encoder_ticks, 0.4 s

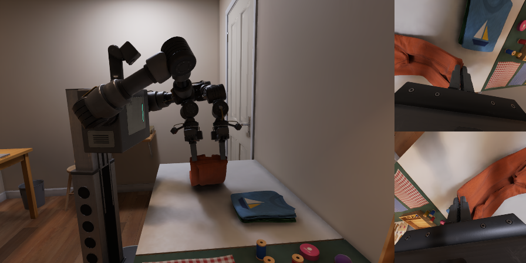R joints 121 2 -117 122 -71 14 -157, 431 -124 187, 13 -27 -95, 3 96 -27, 4. L joints 101 -3 -97 77 -66 12 4, 550 -98 186, 6 -31 -95, 18 -93 32, 4. Torso joints 716. Base. Camera 559 -1013 468, -13 98 -18, 99 12 -2
3428,2073,717,3434,1241,2205,258,4,3197,2014,941,2919,1297,2180,2095,4,716,0,0,2048

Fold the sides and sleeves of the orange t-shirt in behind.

3459,2022,695,3417,1274,2234,277,3,3195,2058,956,2978,1304,2163,2105,3,717,0,0,2048
